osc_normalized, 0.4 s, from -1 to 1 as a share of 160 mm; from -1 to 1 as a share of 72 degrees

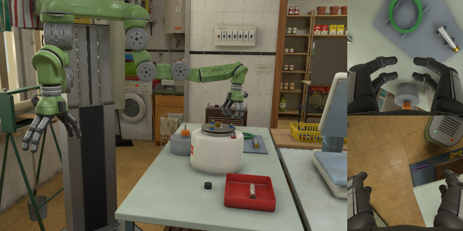R 511 -378 207, 0 -1 -100, -38 92 -1, 126, tips 19 -86 139, 18 86 140, -18 86 139, -18 -86 139. L 383 600 136, -4 -10 -99, 99 -13 -2, 30, tips 18 23 131, 18 -23 131, -18 -23 131, -18 23 130. Base. Camera 1479 -674 503, -76 61 -21, 62 78 1

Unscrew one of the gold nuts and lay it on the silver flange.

[0.000, -0.002, 0.000, 0.000, 0.000, 0.000, -1.00, 0.000, 0.000, 0.000, 0.000, 0.000, 0.000, 0.000, 0.000, 0.000, 0.000, 0.000, 0.000, 0.400, -0.537, 0.180, -0.023, 0.002, -0.218, 0.53, 0.000, 0.000, 0.000, 0.000, 0.000, 0.000, 0.000, 0.000, 0.000, 0.000, 0.000, 0.000, 0.000, 0.000, 0.000]
